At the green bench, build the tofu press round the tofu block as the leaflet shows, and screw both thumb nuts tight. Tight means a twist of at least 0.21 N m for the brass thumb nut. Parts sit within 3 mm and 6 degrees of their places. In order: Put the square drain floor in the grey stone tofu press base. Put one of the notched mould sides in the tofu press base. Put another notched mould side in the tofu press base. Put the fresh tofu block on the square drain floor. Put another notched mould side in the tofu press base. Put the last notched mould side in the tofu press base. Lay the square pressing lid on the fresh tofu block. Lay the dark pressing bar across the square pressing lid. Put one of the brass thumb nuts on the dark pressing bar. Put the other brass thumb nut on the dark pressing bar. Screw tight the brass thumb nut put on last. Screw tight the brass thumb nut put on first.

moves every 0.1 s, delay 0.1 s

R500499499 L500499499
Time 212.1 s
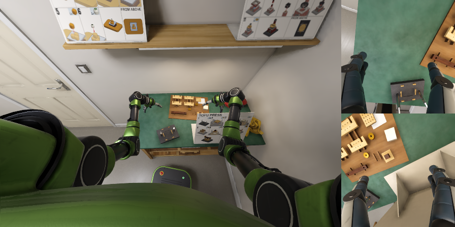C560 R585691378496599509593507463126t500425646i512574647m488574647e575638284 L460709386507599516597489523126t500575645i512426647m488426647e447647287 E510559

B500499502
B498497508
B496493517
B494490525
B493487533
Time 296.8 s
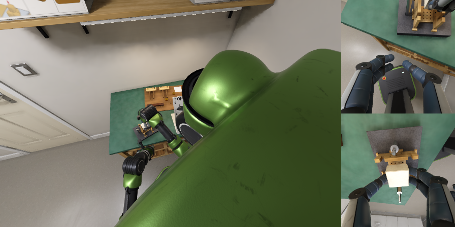C558 R453684343486599491558500418041t500471645i512529647m488528647e532654278 L460686299471589536584505555018t500518645i512483646m488483647e460654185 E446557

hold
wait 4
R501499500 L501500500
hold
hold
hold
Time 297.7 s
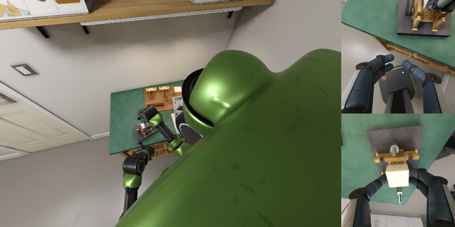C558 R453684343486598490558501418041t500471645i512529647m488528647e532654278 L460686299471589536584505555018t500518645i512483646m488483647e460654185 E446557

hold
R500501499500500499500
R500502499501500498500
R500504499
R500505499
R500507500
R501507499
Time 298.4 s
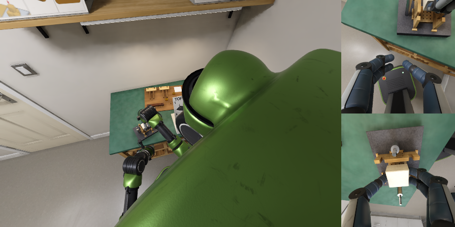C558 R453686343487599491558500418041t500471645i512529647m488528647e532654278 L460686299471589536584505555018t500518645i512483646m488483647e460654185 E446557

R501507499
R501507499
R501507499
R501507499
R501507499
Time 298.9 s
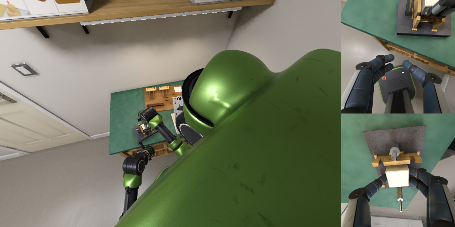C558 R453689343487599491558500418041t500471645i512529647m488528647e533654277 L460686299471589536584505555018t500518645i512483646m488483647e460654185 E446557

R500507499
R500507499
R500507499
R501507499
R501507499
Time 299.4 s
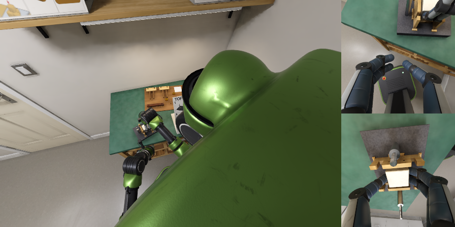C558 R453692343487599491558500418041t500471645i512529647m488528647e533653277 L460686299471589536584505555018t500518645i512483646m488483647e460654185 E446557

R501506499
hold
hold
hold
Rt500502499m500498499
Rt500501500i500499500m500499500
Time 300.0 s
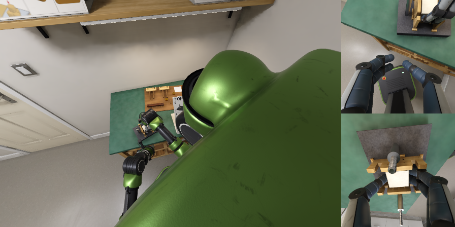C558 R453694343487599491558500418042t500470645i512529647m488529647e533653277 L460686299471589536584505555018t500518645i512483646m488483647e460654185 E446557

Rt500499500i500501500m500501500
Rt500497500i500503500m500503500
Rt500496500i500504500m500504500
Rt500495500i500506500m500506500
Rt500496500i500504500
Rm500503500
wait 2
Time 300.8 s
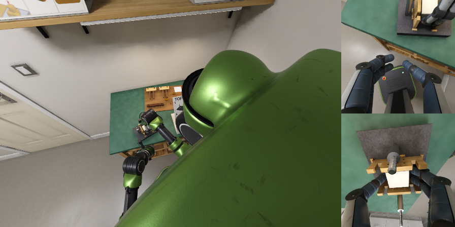C558 R453694343487599491558500418053t500464645i512534647m488535647e534653277 L460686299471589536584505555018t500518645i512483646m488483647e460654185 E446557

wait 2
R500498500
R500494499
R500487499
R501476499
R501468499
R501462499
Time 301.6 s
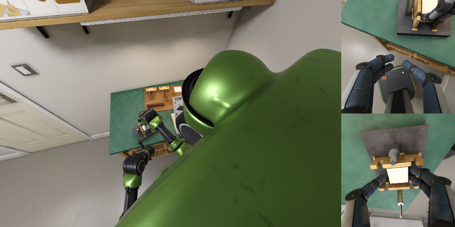C558 R453688343487599491558500418053t500464645i512534647m488535647e533654277 L460686299471589536584505555018t500518645i512483646m488483647e460654185 E446557

R500463499
R500470499
R500479499
R501488499
hold
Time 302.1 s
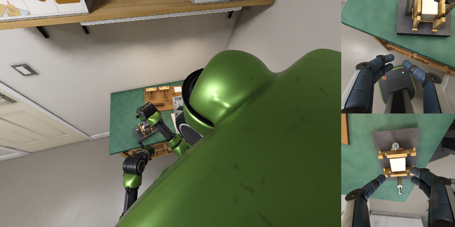C558 R453677343487599491558500418054t500464645i512534647m488535647e530654280 L460686299471589536584505555018t500518645i512483646m488483647e460654185 E446557

hold
hold
hold
R500500500497505500500
R499501502494510500500
R497502505489519500500
